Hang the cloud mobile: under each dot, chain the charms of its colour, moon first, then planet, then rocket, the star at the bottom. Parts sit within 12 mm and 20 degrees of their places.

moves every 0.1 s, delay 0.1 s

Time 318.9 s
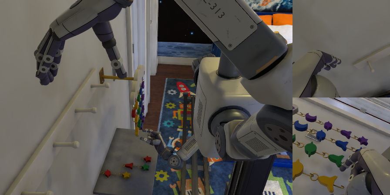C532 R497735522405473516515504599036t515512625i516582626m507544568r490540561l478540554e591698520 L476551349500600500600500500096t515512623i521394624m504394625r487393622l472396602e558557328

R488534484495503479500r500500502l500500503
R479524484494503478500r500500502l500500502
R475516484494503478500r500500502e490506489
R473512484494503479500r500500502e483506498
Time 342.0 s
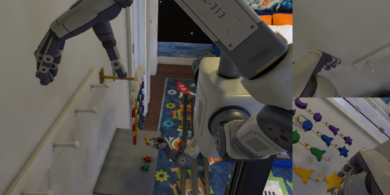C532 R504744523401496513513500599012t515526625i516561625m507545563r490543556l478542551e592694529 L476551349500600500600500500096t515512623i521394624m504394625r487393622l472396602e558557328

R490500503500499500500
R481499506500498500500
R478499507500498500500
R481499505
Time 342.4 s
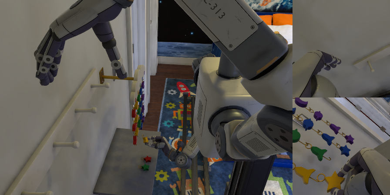C532 R501744524401496512512500599012t515526625i516561625m507545563r490543556l478541551e590694530 L476551349500600500600500500096t515512623i521394624m504394625r487393622l472396602e558557328

R487501502
R491501501500500501500
R494506500500500506500
R494510501501500512500
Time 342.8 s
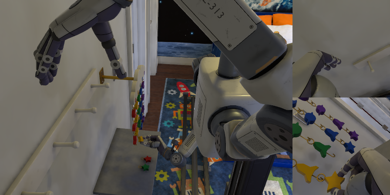C532 R495744525401496511511500599012t515526625i516561625m507545563r490543556l478541551e587695530 L476551349500600500600500500096t515512623i521394624m504394625r487393622l472396602e558557328

R493512501502500516500
R491510501503500517500
R491509501503500517500
R492507501502500516500
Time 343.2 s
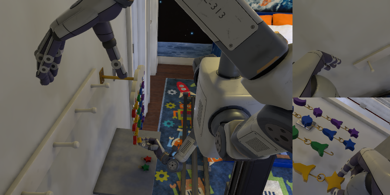C532 R493747525403477511511500599012t515526625i516561625m507545563r490543556l478541551e579700523 L476551349500600500600500500096t515512623i521394624m504394625r487393622l472396602e558557328

R496504501501500511500
hold
R500500500
R500500500500500500500
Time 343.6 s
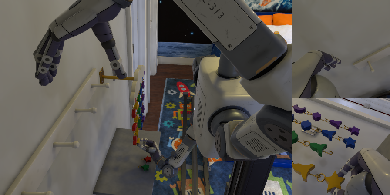C532 R491748525408463510511500599012t515526625i516561625m507545563r490543556l478541551e570703517 L476551349500600500600500500096t515512623i521394624m504394625r487393622l472396602e558557328

hold
hold
R500500500t501507499i501495499
R501500500t500499500i500499500
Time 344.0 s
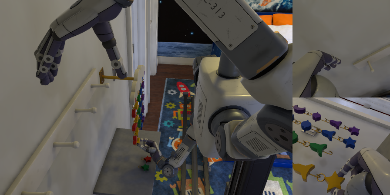C532 R491748525408462510511499599012t515526625i516561625m507545563r490543556l478542551e570703517 L476551349500600500600500500096t515512623i521394624m504394625r487393622l472396602e558557328

R503500500t500498500i500502500
R506500499500500499500t500496500i500504500
R515502498500500496500t500491499i500513499m500500502r500499502l500499501e512497507
R525504496499500492500t500487500i499517500m500499506r500496504l501497503
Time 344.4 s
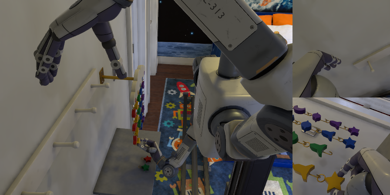C532 R492748525408463510511499599016t515524625i516564626m507545563r490543556l478541551e571703517 L476551349500600500600500500096t515512623i521394624m504394625r487393622l472396602e558557328

R528506496498500487500t500492500i500512500m500498507r500499505l500498505
R525507497498500482500t500497500m499499508r500499503
R517507498498500480500t500501500i500501500r500501504l500500502
R511508499497500479500l500501503
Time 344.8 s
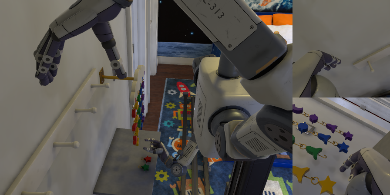C532 R501751524403478510511500599033t515514625i515579626m507543570r490541561l478539555e581700522 L476551349500600500600500500096t515512623i521394624m504394625r487393622l472396602e558557328

R506508499497501479500m500500502r500501503
R505509500497500478500r500500502e516489514
R505509499497500478500l501500501e514489514
R505508500497500479500r500499501
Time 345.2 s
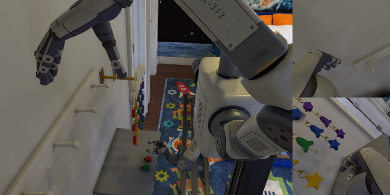C532 R504755524401506511511500599032t515515625i515579626m506544574r490542564l478540558e590695527 L476551349500600500600500500096t515512623i521394624m504394625r487393622l472396602e558557328

R505508500497501479500r500499501
R505508500498500479500l500499501
R504508500498500478500r500499501
R503509499497500478500
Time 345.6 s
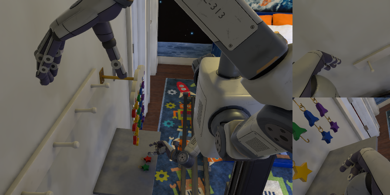C532 R506759524406531511512500599032t515515625i515579626m506544574r490541565l479540559e594692531 L476551349500600500600500500096t515512623i521394624m504394625r487393622l472396602e558557328

R503509500497501479500e502495507
R504509500497501479500
R503508500498500479500
R503509500497500478500
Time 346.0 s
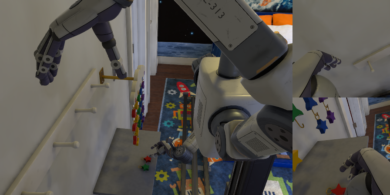C532 R508763524418557510512500599032t515515625i515579626m506544574r490540566l478539559e596690533 L476551349500600500600500500096t515512623i521394624m504394625r487393622l472396602e558557328

R503509500497500478500
R502509500497501479500
R502508500498500483500
R502506500499500487500
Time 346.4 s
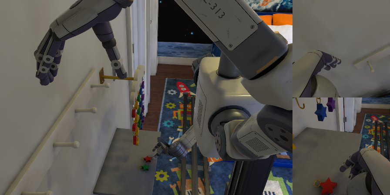C532 R510767524438578508513500599032t515515625i515579626m506544574r490540566l478539559e594690534 L476551349500600500600500500096t515512623i521394624m504394625r487393622l472396602e558557328

R501503500499500493500
R500501500
R500500500500500499500
hold
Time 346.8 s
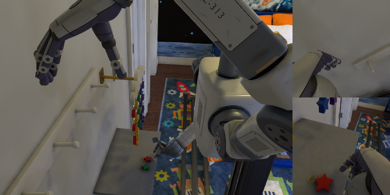C532 R511770523450586506513500599032t515515625i515579626m506544574r490540566l478539559e593691534 L476551349500600500600500500096t515512623i521394624m504394625r487393622l472396602e558557328

R500500500
hold
R496503500t500505500i500495500
R487507500500501500500
R482512500t500505500i500495500e483510494
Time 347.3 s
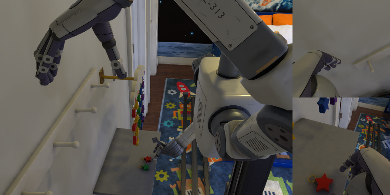C532 R511770523451587507513500599031t515515625i515578626m506544574r490540566l478539559e592691534 L476551349500600500600500500096t515512623i521394624m504394625r487393622l472396602e558557328

R483516500t500505500i500494500
R490515501t500504500i500494500
R495510501t500504500i500494500
R498504500t500505500i500494500
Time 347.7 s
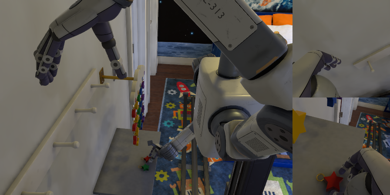C532 R505775524451587507514500599021t515522625i515571626m506544574r490540566l478539559e587695531 L476551349500600500600500500096t515512623i521394624m504394625r487393622l472396602e558557328

Rt500505500i500494500
Rt500505500i500494500
Rt500505500i500494500
Rt500502499i500497499
